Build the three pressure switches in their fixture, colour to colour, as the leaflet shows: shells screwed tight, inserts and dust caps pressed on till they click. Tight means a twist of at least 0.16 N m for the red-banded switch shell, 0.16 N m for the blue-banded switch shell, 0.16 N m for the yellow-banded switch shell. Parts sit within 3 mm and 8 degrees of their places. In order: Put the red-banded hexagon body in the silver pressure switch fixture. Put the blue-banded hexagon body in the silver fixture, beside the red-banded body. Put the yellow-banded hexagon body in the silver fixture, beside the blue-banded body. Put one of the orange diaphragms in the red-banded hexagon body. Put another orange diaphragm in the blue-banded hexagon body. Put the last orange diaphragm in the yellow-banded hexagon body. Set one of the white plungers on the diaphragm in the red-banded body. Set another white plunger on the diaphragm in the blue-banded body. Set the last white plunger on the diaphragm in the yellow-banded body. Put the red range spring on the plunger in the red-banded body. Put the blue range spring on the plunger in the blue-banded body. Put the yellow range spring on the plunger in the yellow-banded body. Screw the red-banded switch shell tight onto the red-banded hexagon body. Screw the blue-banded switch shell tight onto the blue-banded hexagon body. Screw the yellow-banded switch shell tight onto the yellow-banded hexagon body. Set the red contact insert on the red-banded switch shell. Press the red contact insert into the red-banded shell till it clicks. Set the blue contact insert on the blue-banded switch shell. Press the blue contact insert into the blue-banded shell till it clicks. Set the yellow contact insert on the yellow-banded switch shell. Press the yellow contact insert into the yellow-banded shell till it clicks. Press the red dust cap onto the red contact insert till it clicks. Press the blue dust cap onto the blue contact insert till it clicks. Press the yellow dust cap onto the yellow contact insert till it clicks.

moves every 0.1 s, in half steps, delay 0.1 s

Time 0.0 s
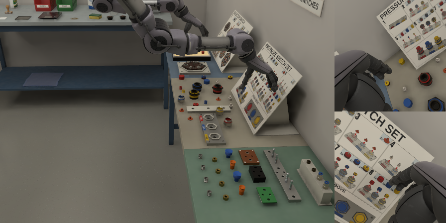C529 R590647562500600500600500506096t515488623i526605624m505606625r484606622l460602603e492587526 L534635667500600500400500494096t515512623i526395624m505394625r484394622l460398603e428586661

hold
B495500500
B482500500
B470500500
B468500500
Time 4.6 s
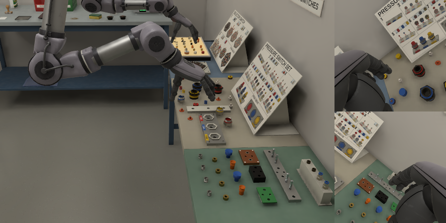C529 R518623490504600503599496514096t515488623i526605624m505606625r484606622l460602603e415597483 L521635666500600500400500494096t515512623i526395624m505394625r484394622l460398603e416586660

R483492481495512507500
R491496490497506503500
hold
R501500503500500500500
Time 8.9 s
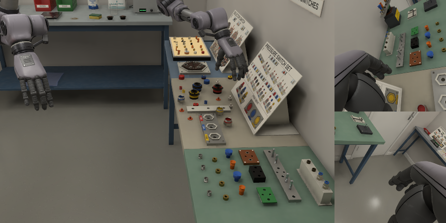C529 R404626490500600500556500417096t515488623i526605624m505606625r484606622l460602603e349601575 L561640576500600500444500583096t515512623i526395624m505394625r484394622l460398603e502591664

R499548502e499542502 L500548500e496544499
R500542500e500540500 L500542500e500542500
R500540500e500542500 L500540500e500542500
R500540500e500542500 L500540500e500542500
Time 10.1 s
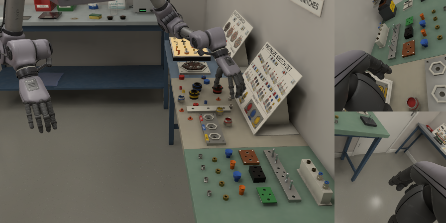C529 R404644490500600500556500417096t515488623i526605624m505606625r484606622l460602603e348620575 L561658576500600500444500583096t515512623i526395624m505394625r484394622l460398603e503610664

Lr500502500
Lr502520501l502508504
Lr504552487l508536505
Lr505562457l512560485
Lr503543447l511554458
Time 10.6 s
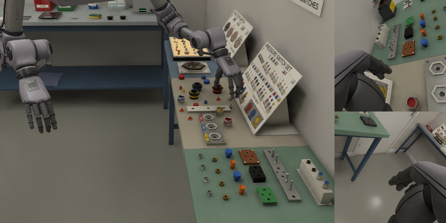C529 R404644490500600500556500417096t515488623i526605624m505606625r484606622l460602603e348620575 L561658576500600500444500583096t515512623i526395624m505394625r486417622l463410608e503610664

Lr501515459l505528454
Ll501506472
Lr500500494l500499490
L501502498t500499501i500501501m500502500r500500498l500499496
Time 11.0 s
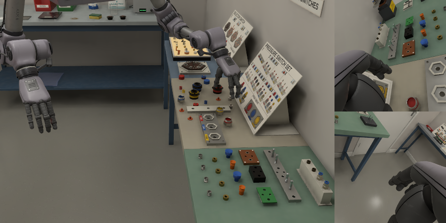C529 R404644490500600500556500417096t515488623i526605624m505606625r484606622l460602603e348620575 L561658576500600500444500583096t515512623i526395624m505394625r489460568l473463564e503610664

L503510497500496500500t500495501i500505501m500505500
L506518494500492500500t500492501i499508501m500508500
L510522491500492500500t500490501i499509500m500510500
L510522491500492500500t500489501i500506499m500511500
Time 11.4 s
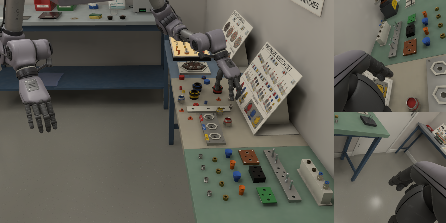C529 R404644490500600500556500417096t515488623i526605624m505606625r484606622l460602603e348620575 L562661575500600500441500581089t515506624i525404627m505400625r489460566l473462560e501611662

L510526491500492500500t500489500m500511500
L510530491500492500500t500489500i500504499m500511500
L510534489500492500500t500489500i499507500m500511500
L510536489501490498500t500495500i499509500m500505500
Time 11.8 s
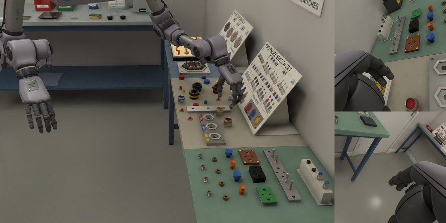C529 R404644490500600500556500417096t515488623i526605624m505606625r484606622l460602603e349620575 L564666573499600500437500578069t515494624i525409626m505412625r489460566l473462560e498615656

L508536490501490498500t500496500i499510500m500505500
L508534490500492500500t500497500i500503500
L508528494500494500500i500503500
L506528496500494500500t500491499i500504499m500505499r500500499l500500499
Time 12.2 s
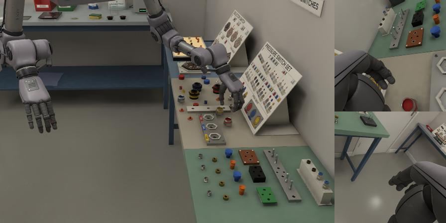C529 R404644490500600500556500417096t515488623i526605624m505606625r484606622l460602603e349620575 L566673571500600500432500573053t515487625i524419626m505420625r489460566l473462560e496618649

L503526497501492498500t499500500i500501500m500501500r500499500
L503524497501494498500t500501500i500501500r500500501
L503516499500496500500i500499500r500500501
Lt500501500m500499500l500500501
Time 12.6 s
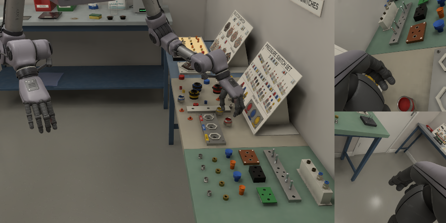C529 R404644490500600500556500417096t515488623i526605624m505606625r484606622l460602603e348620575 L567679570500600500429500570048t515484624i523421626m505422625r489460566l473462559e494620645

hold
hold
L498514499t500496500i500503500m500504500
L498528499t500495500i500505500m500505500
L498534499t500495500m500505500
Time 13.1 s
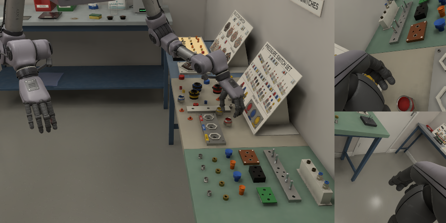C529 R404644490500600500556500417096t515488623i526605624m505606625r484606622l460602603e348620575 L567680570500600500428500569050t515485624i523421625m505421625r489460567l473462560e493620644

L500532500t500495500i500505500m500505500
L500528500t500496500i500505500m500505500
L500520500t500496500i500505500m500505500
L500512500t500496500i500505500m500505500
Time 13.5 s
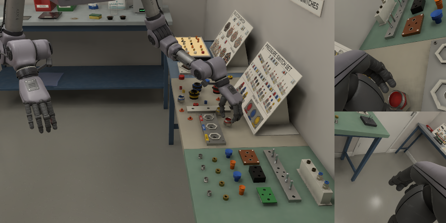C529 R404644490500600500556500417096t515488623i526605624m505606625r484606622l460602603e348620575 L567688570500600500428499570036t515479625i523428625m505429625r489460567l473462560e492621641

Lt500496500i500505500m500505500
Lt500495500i500505500m500505500
Lt500500499i500501500m500505500
Lt500498500i500501500m500501500
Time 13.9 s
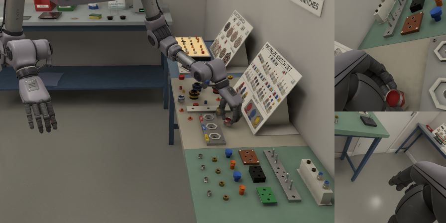C529 R404644490500600500556500417096t515488623i526605624m505606625r484606622l460602603e348620575 L567689570500600500428500569027t515476625i522433626m505434625r489460567l473462560e492621640

L500500500t501491498i500504499m500503499r500500498l500500499
Lt501484496i499507498m500505497r500500497l500500497
L500498500m500506497
L500492500t501485496i499508498m500507497r500500497
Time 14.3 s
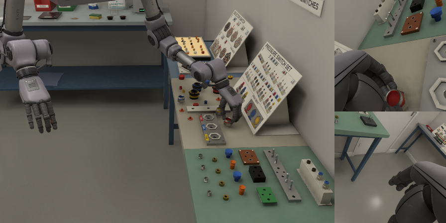C529 R404644490500600500556500417096t515488623i526605624m505606625r484606622l460602603e348620575 L567689570500600500428499569025t515474624i522433625m505435626r489460566l473462559e492621640

L495476502t502487497r500500497l500500498
L489460507498498499500t502487497i499509498l500500498
L466458520500496500500t502486497r500500497l500500498
L441466534500494500500t502484496m500507498l500500498
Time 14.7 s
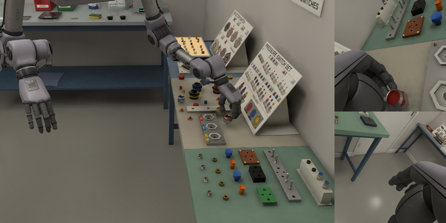C529 R404644490500600500556500417096t515488623i526605624m505606625r484606622l460602603e348620575 L566684570500600500428500569022t515473624i522434625m505436625r489460561l473462556e492621644

L428482542500494500500t502482495i499510497m500508497r500499497l500499498
L432498542500494500500t502481495i499511497r500499497l500499498
L450512529t502481494l500499498
L469520517500498500500r500499498l500499498
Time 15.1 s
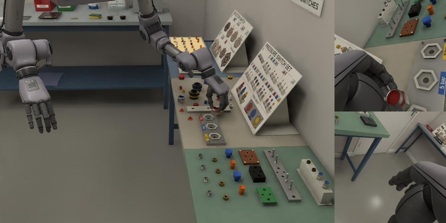C529 R404644490500600500556500417096t515488623i526605624m505606625r484606622l460602603e348620575 L554680578500600500425500566022t515472624i522434625m505436625r488459559l473462554e481620655

L485514507500498500500m500509496
hold
hold
hold
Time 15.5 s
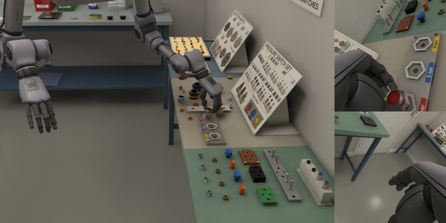C529 R404644490500600500556500417096t515488623i526605624m505606625r484606622l460602603e348620575 L547683581501600500424500564022t515472624i522434626m505436625r488458556l472461551e476620657

L500506500499502502500
L501514503
L501518503500502500500
L499518502
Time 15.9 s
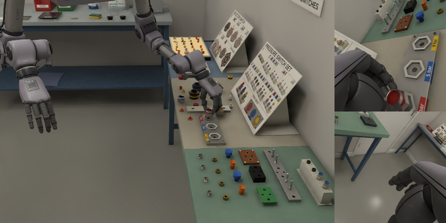C529 R404644490500600500556500417096t515488623i526605624m505606625r484606622l460602603e348620575 L548684581500600500424500565022t515472624i522434626m505436625r488458556l472461551e477620657

L498516499
L500512500
L501506498
hold
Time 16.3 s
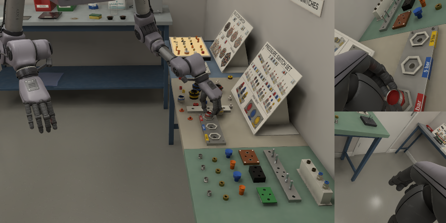C529 R404644490500600500556500417096t515488623i526605624m505606625r484606622l460602603e348620575 L547687581500600500425500566022t515472624i522434626m505436625r488458556l472461551e476620656

L500502500
hold
Lt501486497i499508498m500506498r500499500l500499499
L500502500500498500500t500495499i500503499m500502499l500499500
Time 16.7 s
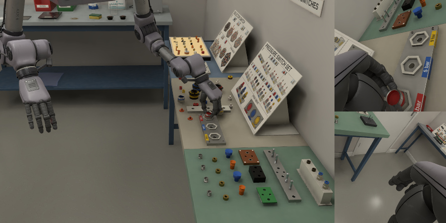C529 R404644490500600500556500417096t515488623i526605624m505606625r484606622l460602603e348620575 L548688581500600500424500566022t515472624i522434626m505437625r488458556l472461551e476620656

Lt500501500i500499500m500499500r500501500l500501500
L500502500500502500500r500501500l500501501
Li500499500m500498500
Lt500500499i500499500
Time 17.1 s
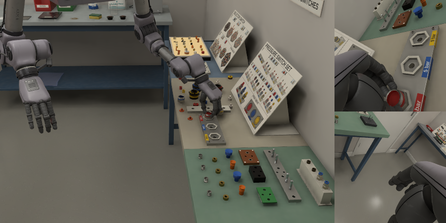C529 R404644490500600500556500417096t515488623i526605624m505606625r484606622l460602603e348620575 L548688581500600500424500565025t515475624i522433626m505436624r488458556l472461551e476620656

L500496500t500502500i500497500m500496500
L499476504500498500500t500506500i501492500m500493501r500501503l500501502
L494458511500494500500t500510500i501490500m500490501r500501505l500501504
L477458536500488500500t500509500i501491500m500489501r500501505l500501505
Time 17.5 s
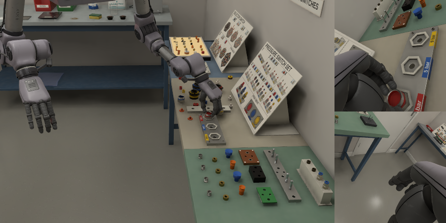C529 R404644490500600500556500417096t515488623i526605624m505606625r484606622l460602603e348620575 L547687581500600500425500566029t515476624i522431626m505433624r488458556l472461552e476620657

L457466563500484500500r500501506l500501505
L444476582502482501500m500496500r500501505
L440484587502480501500r500500504l500500502
L440492587500480500500l500500501
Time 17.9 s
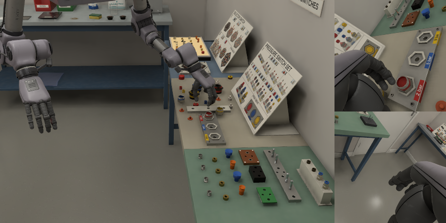C529 R404644490500600500556500417096t515488623i526605624m505606625r484606622l460602603e348620575 L541679591500600500419500558049t515485624i523421626m505422626r489460563l473462558e470614670

L439496589500480500500l500500501
L439500589499480502500
L444506580499482502500
L453514566500484500500
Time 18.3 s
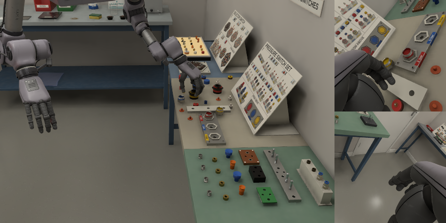C529 R404644490500600500556500417096t515488623i526605624m505606625r484606622l460602603e348620575 L526677612500600500410500544050t515486624i523421626m505421625r489460566l473463559e459602685

L466518549500486500500
L482512528500490500500
hold
hold
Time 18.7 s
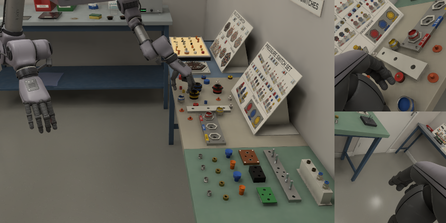C529 R404644490500600500556500417096t515488623i526605624m505606625r484606622l460602603e348620575 L519679623500600500406500534050t515486624i523421626m505421625r489460566l473463559e452596690

L501500498
L501502498t500498500i500502500m500502500
L501514496t500495500i500505500m500505500
L501528496m500505500
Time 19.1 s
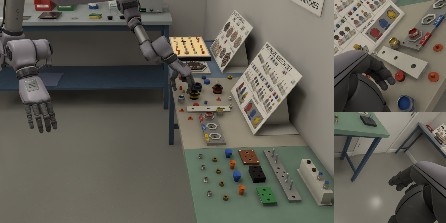C529 R404644490500600500556500417096t515488623i526605624m505606625r484606622l460602603e348620575 L519680623500600500406500534049t515485624i523421626m505421625r489460566l473463559e452596690

L501534498t500496500i499506500m500505500
L501532498t500496500i499506500m500505500
L501528498i499506500m500505500
L498522499t500496500i499506500m500505500
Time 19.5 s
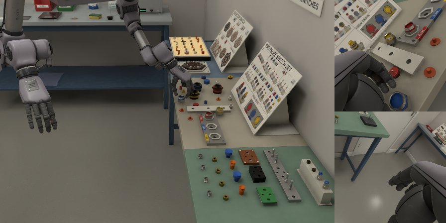C529 R404644490500600500556500417096t515488623i526605624m505606625r484606622l460602603e348620575 L519686622500600500406500534037t515480624i523428626m505428625r489460566l473463559e451599687

Lt500496500i499506500m500505500
Lt500496500i499506500m500505500
L500500500t500496500i500501500m500505500
Lt500501500m500505500
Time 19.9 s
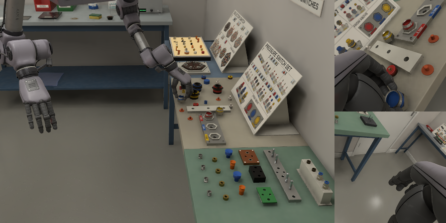C529 R404644490500600500556500417096t515488623i526605624m505606625r484606622l460602603e348620575 L519689622500600500406500534027t515476624i522435626m505435626r489460566l473463559e451601685

Lt500498500i500504499m500501500
Lt501491498i499509498m500504498r500500499l500500499
L500500500t501484496i499510497m500506497r500500497l500500497
L500498500t501484496
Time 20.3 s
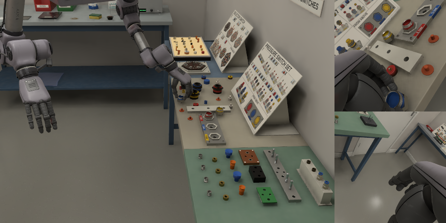C529 R404644490500600500556500417096t515488623i526605624m505606625r484606622l460602603e348620575 L519689622500600500406500534026t515477625i522436626m505436626r489460566l473463559e451601685

L500492500t502484497i499509498m500506498r500500497
L505478493500502500500t502484497r500500497l500500498
L510462482500504500500t502484496i499510497l500500498
L522458455500504500500r500500497l500500498
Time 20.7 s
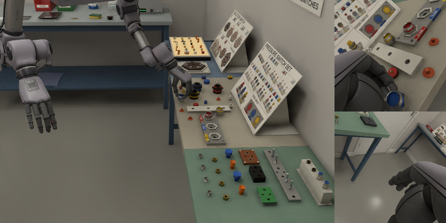C529 R404644490500600500556500417096t515488623i526605624m505606625r484606622l460602603e348620575 L519686621500600500406500535023t515474624i522436626m505437625r489460561l473463556e451600686

L533462431500506500500t502483495i499512496m500508497r500499497l500500498
L541470415500506500500t502480494i499512496m500508496l500499498
L545474410500506500500r500499497l500499498
L546478406500508500500r500499498l500499498
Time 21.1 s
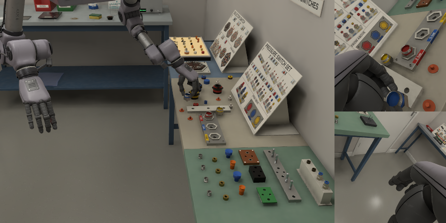C529 R404644490500600500556500417096t515488623i526605624m505606625r484606622l460602603e348620575 L525679609500600500408500538022t515474624i522437626m505437625r488459558l473462554e454606679

L545484410500508500500m500508497
L548486407500506500500
L546490406500506500500r500499499l500499499
L545496408500506500500
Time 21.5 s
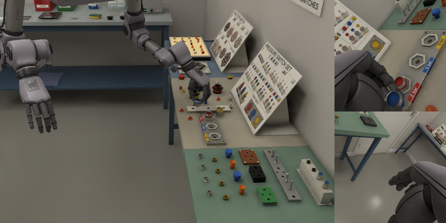C529 R404644490500600500556500417096t515488623i526605624m505606625r484606622l460602603e349620575 L536676589500600500410500543022t514474624i522436626m505437625r488458556l473461552e461618661

L545502410500506500500
L540512417501506498500
L537522426501506498500
L525530447498506499500
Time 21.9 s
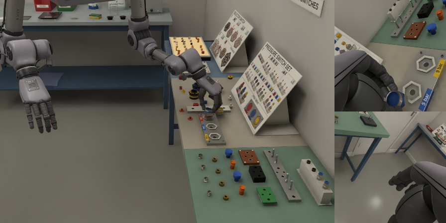C529 R404644490500600500556500417096t515488623i526605624m505606625r484606622l460602603e349620575 L546677567500600501412500548022t514474624i522436626m505437625r488457556l472460551e469624641

L513532475498504499500
L505524493
hold
hold
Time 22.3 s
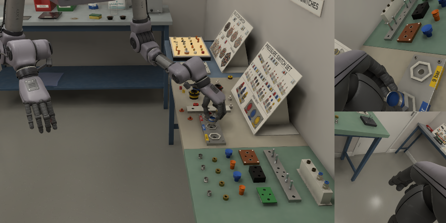C529 R404644490500600500556500417096t515488623i526605624m505606625r484606622l460602603e349620575 L549683562500600500413500550022t514474624i522436626m505437625r488457556l472460551e473625633

hold
L500506500500504500500
L501514498500506500500
L501518498500504500500
L500518500500502500500
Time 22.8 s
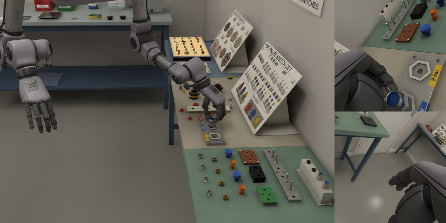C529 R404644490500600500556500417096t515488623i526605624m505606625r484606622l460602603e348620575 L549684562500600500414500552022t514474624i522436626m505437625r488457556l472460551e473625633

L500516500
L500512500
L500506500
hold
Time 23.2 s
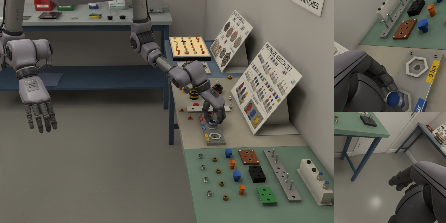C529 R404644490500600500556500417096t515488623i526605624m505606625r484606622l460602603e348620575 L549688562500600500415500552022t514474624i522437626m505437625r488457556l472460551e473625633

hold
L500500500
hold
hold
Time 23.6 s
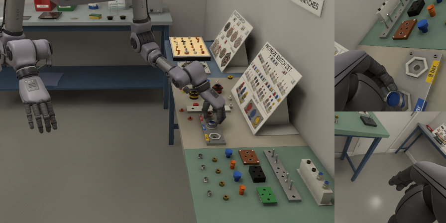C529 R404644490500600500556500417096t515488623i526605624m505606625r484606622l460602603e348620575 L549688562500600500415500552022t514474624i522437626m505438625r488457556l472460551e473625633

Lt504480494m500507497l500499500
hold
hold
hold
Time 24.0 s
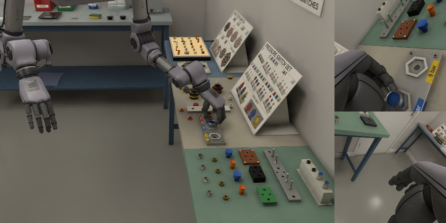C529 R404644490500600500556500417096t515488623i526605624m505606625r484606622l460602603e348620575 L549688562500600500415500552022t515474624i522437626m505438625r488457556l472460551e473625633

hold
L500502500500502500500t502486496i499509497m500505498
Lt500496499i500503499m500501499
L500502500500498500500t500501500i500499500m500499500
L500502500500496500500
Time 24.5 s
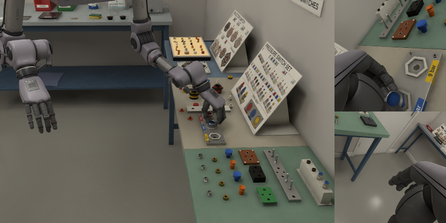C529 R404644490500600500556500417096t515488623i526605624m505606625r484606622l460602603e348620575 L549688562500600500415500553023t515475624i522437626m505438624r488457556l472460551e473625633

Li500499500m500499500
L500498500t501500500i500499500m500498500
L499480502500502500500t500502500i500496500m500496500
L502460507t500506500i501490500m500491501r500501503l500501503
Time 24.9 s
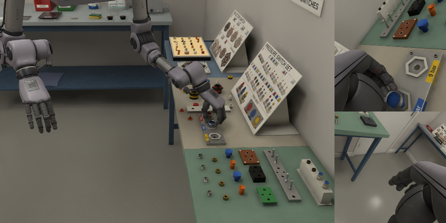C529 R404644490500600500556500417096t515488623i526605624m505606625r484606622l460602603e348620575 L549688562500600500415500552026t515477624i522435626m505436624r488457556l472460551e473625633

L514454533500504500500t500509500i501489500m500489501r500503506l500501504
L524462559500506500500t500509500i501490500m500489501r500502508l500501504
L532472579500508500500t500505500r500502506l500501504
L535484587499508502500t500501500m500496500r500500504l500501504
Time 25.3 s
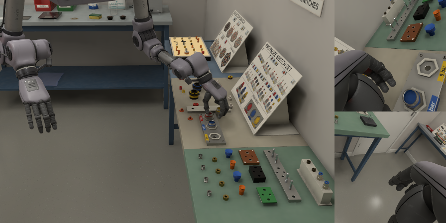C529 R404644490500600500556500417096t515488623i526605624m505606625r484606622l460602603e348620575 L551679569501600500416501555045t515485624i523424626m505425625r489460561l472461555e476624642

L537492587499508502500r500500503l500501504
L534500584500508500500
L527510567500506500500l500501501
L519518549500504500500
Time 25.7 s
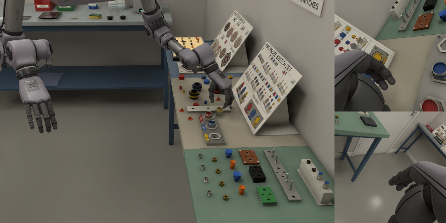C529 R404644490500600500556500417096t515488623i526605624m505606625r484606622l460602603e348620575 L559677587500600500420500560050t515486624i523421626m505421625r489460566l473462559e488615664

L510512527
L504504508500502500500
hold
hold
